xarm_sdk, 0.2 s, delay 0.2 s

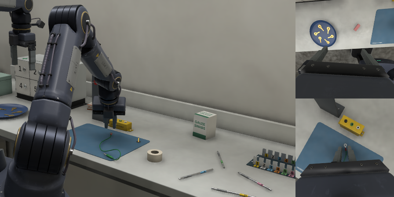R 537 92 44, 34 32 -88, 68 -73 0, 18. L 394 422 228, 0 0 -100, 0 -100 0, 110. Camera -466 -1014 574, 71 65 -28, 69 -73 3
right.set_servo_cartesian([537.2, 92.2, 44.0, -179.9, -28.0, 42.7])
right.set_gripper_position(140)
left.set_servo_cartesian([394.5, 422.1, 228.3, 179.9, 0.1, 0.0])
left.set_gripper_position(850)

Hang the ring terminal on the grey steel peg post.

right.set_servo_cartesian([536.8, 92.7, 38.7, -180.3, -28.1, 42.0])
left.set_servo_cartesian([394.5, 422.2, 228.2, 180.0, 0.1, 0.0])
